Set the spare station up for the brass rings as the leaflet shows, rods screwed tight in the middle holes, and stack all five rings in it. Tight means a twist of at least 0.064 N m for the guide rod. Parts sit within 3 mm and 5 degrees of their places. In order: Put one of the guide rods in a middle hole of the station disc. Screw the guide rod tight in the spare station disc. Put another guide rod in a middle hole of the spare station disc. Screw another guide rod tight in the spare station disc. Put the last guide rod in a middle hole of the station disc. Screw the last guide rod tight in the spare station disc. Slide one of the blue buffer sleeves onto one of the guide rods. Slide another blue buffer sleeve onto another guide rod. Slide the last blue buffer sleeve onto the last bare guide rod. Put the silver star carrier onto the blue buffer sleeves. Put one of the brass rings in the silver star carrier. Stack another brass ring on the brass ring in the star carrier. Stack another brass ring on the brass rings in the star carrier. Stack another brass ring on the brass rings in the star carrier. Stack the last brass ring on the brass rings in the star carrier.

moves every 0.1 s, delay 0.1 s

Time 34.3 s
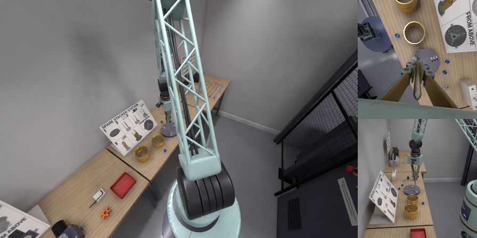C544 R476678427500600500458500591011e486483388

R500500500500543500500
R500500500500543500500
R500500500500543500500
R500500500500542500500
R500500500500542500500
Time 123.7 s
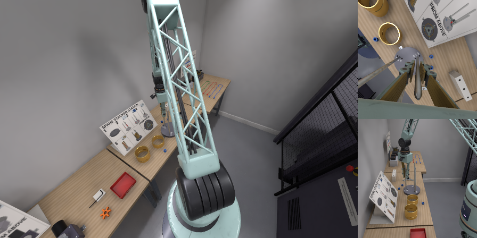C544 R463677451500600500459500591019e480491395

R500500500500458500500
R500500500500457500500
R500500500500457500500
R500500499500458500500
R500499500500458500500
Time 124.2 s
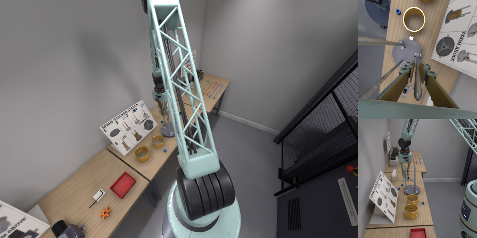C544 R464678451500600500407500538019e480491395

R500500501500458500500
R500501500500457500500
R500500500500458500500
R500500500500458499500
R500500500500457499500
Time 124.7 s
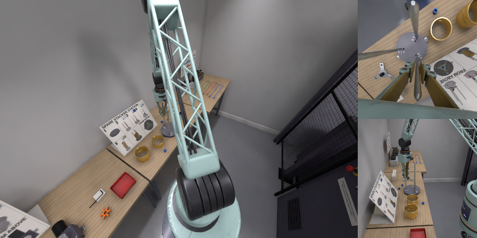C544 R464678451500600500407500463019e481491395

R500500500500457500500
R500500500500458500500
R500500500500458500500
R500500500500457500500
R500500500500457500500
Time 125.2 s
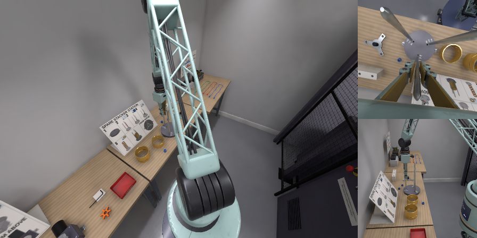C544 R463678451500600500459500409019e480491395

R500500500500457500500
R500500500500458500500
R500500500500458500500
R500500500500458500500
R500500500500457500500
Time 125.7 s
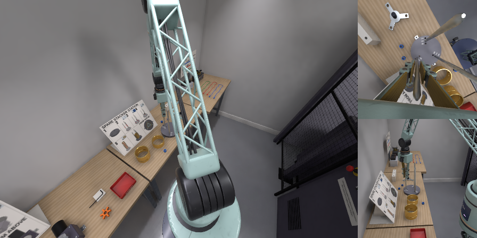C544 R463678451500600500534500406019e480491395

R500500500500457500500
R500500500500458500500
R500500500500458499500
R500500500500458499500
R500500500500457500500
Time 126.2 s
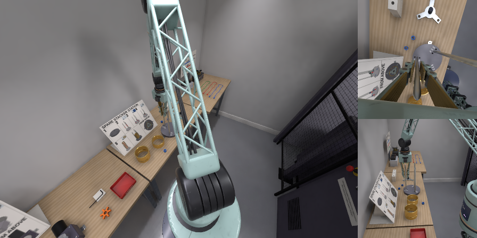C544 R464678451500600500590500456019e480491395

R500500500500457500500
R500500500500468500500
R500500500500485500500
hold
hold
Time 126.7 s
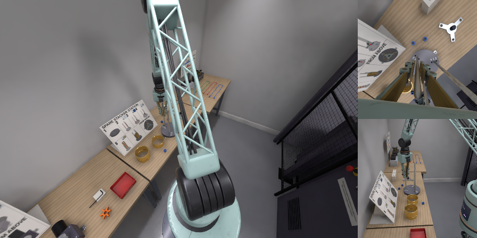C544 R464678451500600501600500507019e480491395

R500500500500501500481
hold
hold
hold
hold
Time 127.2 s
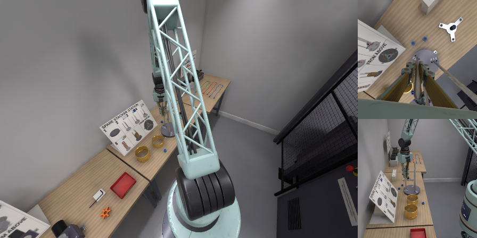C544 R463678451500600501600500506011e480491395

R500500500500510500500
R500500500500527500500
R500500500500539500500
R501500500500543500500
R501500500500543500500
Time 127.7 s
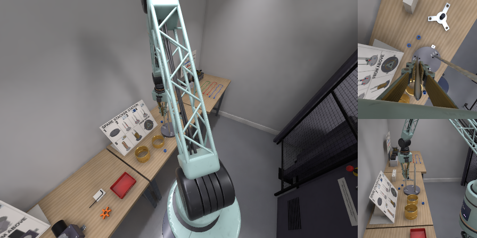C544 R463678451500600500594500467011e480491395

R501500500500543500500
R500500500500542500500
R500500500500542500500
R500500500500542500500
R501500500500543500500
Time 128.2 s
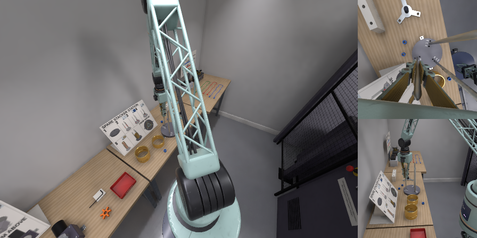C544 R463678451500600500545500411011e480491395

R501500500501543500500
R501500500501543500500
R500500500500542500500
R500500500500542500500
R500500500500543500500
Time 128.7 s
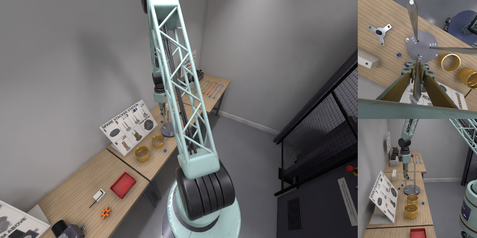C544 R463678451500600500470500405011e480491395

R501500500500543500500
R501500500500542500500
R500500500500542500500
R500500500500543500500
R500500500500543500500
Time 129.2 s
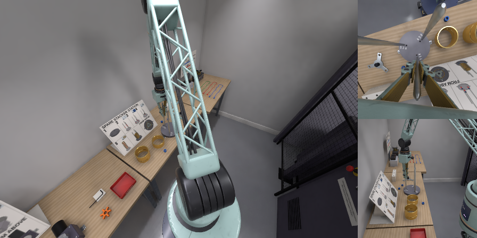C544 R463678451500600500416500445011e480491395

R501500500501543500500
R501500500501542500500
R501500500500543500500
R500500500500542500500
R500500500500542500500
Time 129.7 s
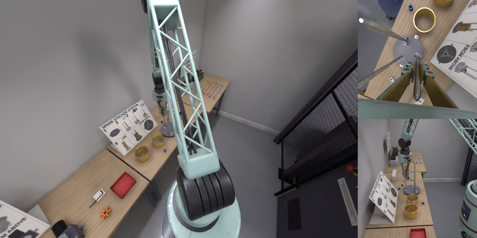C544 R463678451500600500404500527011e480491395

R501500500500543500500
R501500500500543500500
R501500500500543500500
R501500500500542500500
R501500500500542500500
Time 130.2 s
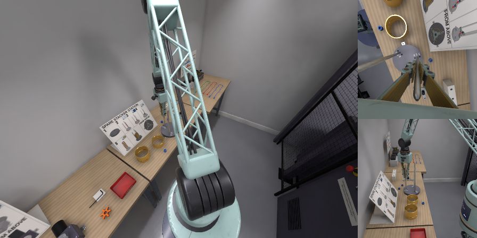C544 R463678451500600500450500586011e480491395

R501500500500543500500
R501500500501543500500
R501500500501543500500
R501500500500542500500
R501500500500542500500
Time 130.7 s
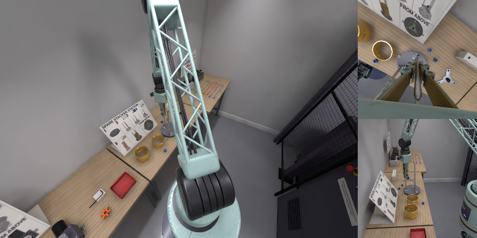C544 R463678451500600501524499597011e480491395

R501500500500543500500
R500500500500543500500
R500500500500541500500
R500500500500527500500
hold
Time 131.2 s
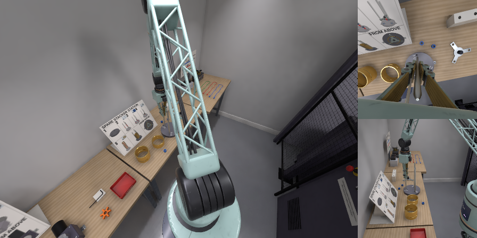C544 R463678451500600500583500555011e480491395

hold
hold
R501500500500500500514
R501500500500500500508
hold
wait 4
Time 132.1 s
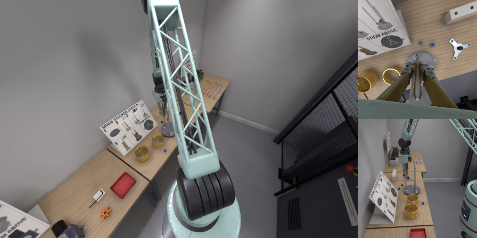C544 R463678451500600500585500552011e481491395

hold
R499500500500492500500
R499500500500476499500
R500500500500463499500
R500500500500458500500
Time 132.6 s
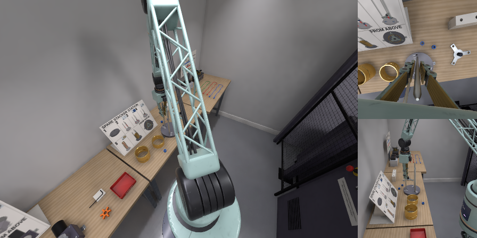C544 R463678451500600500572500569019e480491395

R500500500500457500500
R500500500500457500500
R500500500500458500500
R501500500500458500500
R500500500500457500500
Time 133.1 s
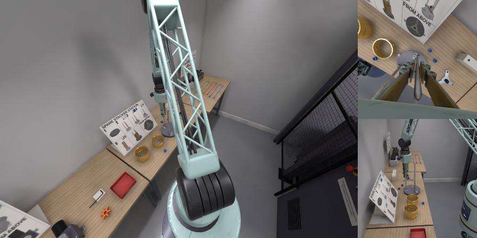C544 R464678451500600501504499600019e480491395

R499500500500457500500
R500500500499458500500
R500500500499458500500
R500500500500458500500
R500500500500457500500
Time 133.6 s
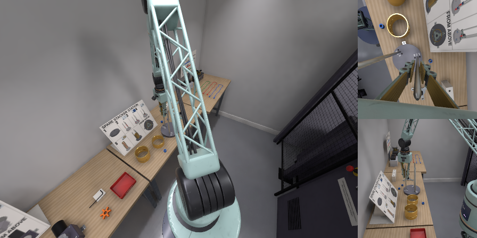C544 R463678451500600500433500574019e480491395

R500500500500457500500
R500500500500457500500
R500500500500457500500
R500499500500458500500
R500500500500458499500
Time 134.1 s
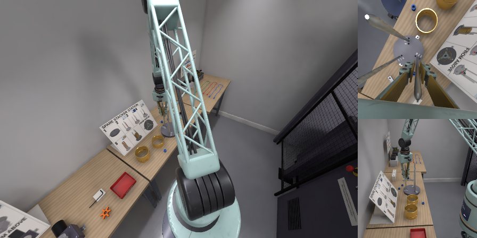C544 R463678451500600500400500506019e480491395

R500500500500457499500
R500500500500457500500
R500500500500458500500
R501500500500458500500
R500500500500457500500
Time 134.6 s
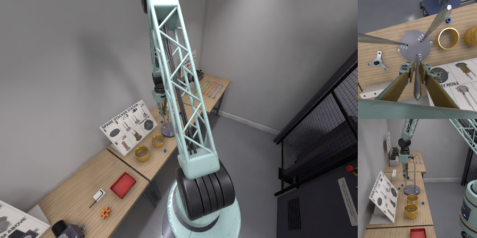C544 R463678451500600500423500436019e480491395

R500500500500457500500
R500500500500458500500
R500500500500458500500
R500500500500457500500
R500500500500457500500
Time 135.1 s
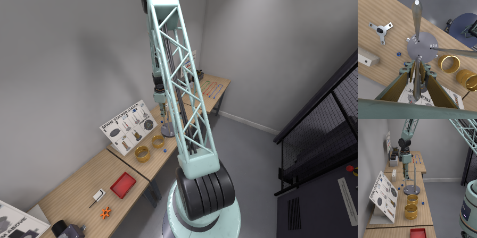C544 R464678451500600500482500402019e480491395

R500500500500458500500
R500500500500458500500
R500500500500458499500
R500500500500457499500
R500500500500457500500
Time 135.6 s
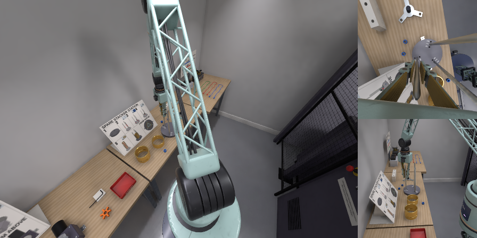C544 R463678451500600500562500421019e480491395

R500500500500458500500
R500500500500458500500
R499500500500457500500
R500500500500458500500
R500500500500470500500
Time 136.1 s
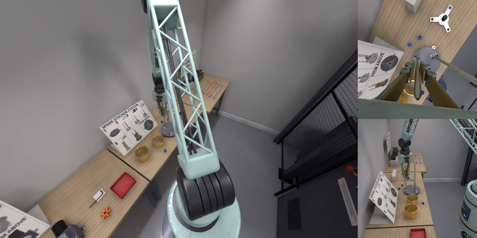C544 R463678451500600501598500479019e480491395

R500500500500486500500
hold
hold
R500500500500501500481
hold
hold
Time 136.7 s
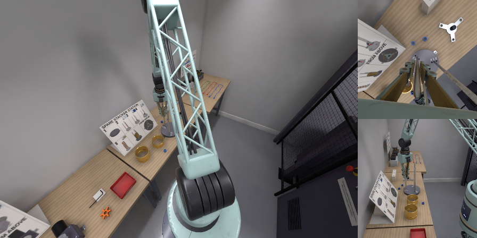C544 R464678451500600501600500506019e480491395

hold
hold
hold
hold
R500500500500512500500
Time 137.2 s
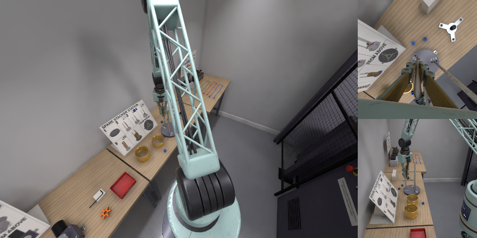C544 R463678451500600501600500506011e480491395

R500500500500529500500
R500500500500540500500
R501500500500542500500
R501500500500542500500
R501500500500543500500
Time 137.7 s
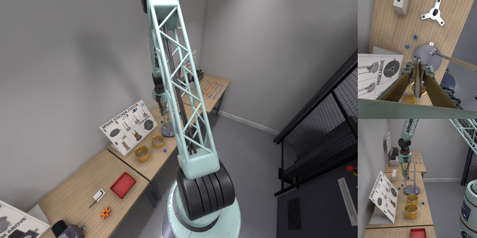C544 R463678451500600500587500451011e480491395

R500500500500543500500
R500500500500542500500
R501500500500542500500
R501500500500543500500
R501500500500543500500
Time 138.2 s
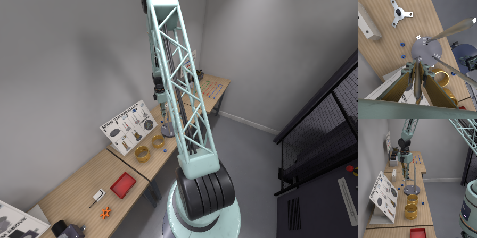C544 R463678451500600500537500407011e480491395

R501500500500543500500
R501500500500542500500
R501500500500543500500
R501500500500543500500
R501500500501543500500
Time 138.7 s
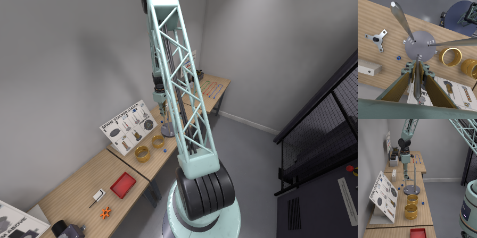C544 R463678451500600500454500411011e480491395

R501500500501542500500
R500500500500543500500
R500500500500543500500
R501500500500543500500
R501500500500542500500
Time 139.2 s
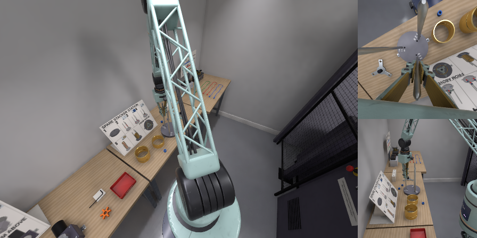C544 R463678451500600500405500468011e480491395

R501500500500542500500
R500500500500542500500
R500500500500543500500
R500500500500543500500
R501500500500543500500
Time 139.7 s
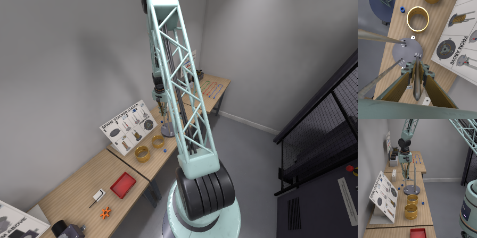C544 R463678451500600500410500543011e480491395

R501500500500542500500
R501500500500542500500
R500500500500543500500
R500500500500543500500
R500500500500542500500
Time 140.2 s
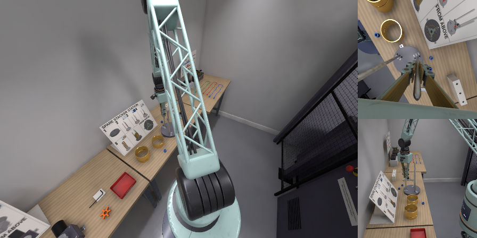C544 R463678451500600500465500594011e480491395

R501500500501542500500
R501500500501543500500
R500500500500543500500
R500500500500543500500
R500500500500542500500
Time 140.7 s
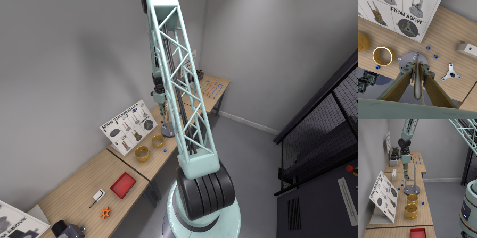C544 R463678451500600500540500592011e480491395

R500500500501542500500
R500500500500540500500
R500500500500526500500
hold
hold
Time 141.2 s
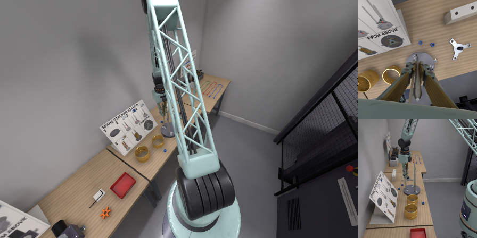C544 R463678451500600500585500552011e480491395

hold
R501500500500500500514
R501500500500500500508
hold
hold
hold
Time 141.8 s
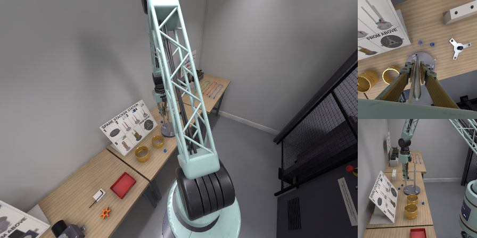C544 R464678451500600500585500552019e480491395

hold
R499500500500491500500
R499500500500475500500
R500500500500462500500
R500500500500457500500
R500500500500457500500
